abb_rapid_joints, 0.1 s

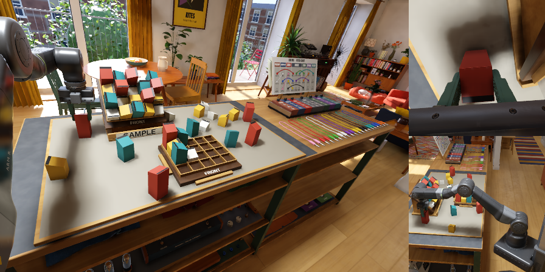R joints -28 65 32 0 84 3, 728 280 101, -1 0 -100, 42 -91 0, 44. Torso joints 488. Base. Camera 48 -226 515, 86 1 -51, 9 -99 14
MoveAbsJ [-27.8,65.1,31.8,0.2,83.5,3.0], vmax, fine, tool0;
g_MoveTo 43.9;
Set_torso [487.8];
Set_base [0.0,0.0,0.0];

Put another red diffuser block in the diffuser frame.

MoveAbsJ [-27.8,64.5,31.2,0.2,84.7,3.0], vmax, fine, tool0;
g_MoveTo 32.9;
